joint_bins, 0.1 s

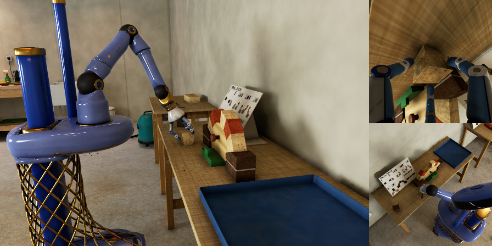R joints -51 44 -34 129 -31 -11 55, 497 94 57, 45 -10 -89, 89 12 44, 78, tips 0 -46 146, 41 23 147, -41 24 147. Torso joints 584. Base. Camera 253 -1242 453, 17 96 -24, 98 -18 -3

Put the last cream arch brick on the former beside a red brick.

129 130 128 127 128 127 128 102 128 131 128 126 127 128 130 127 128 128 128 128 128
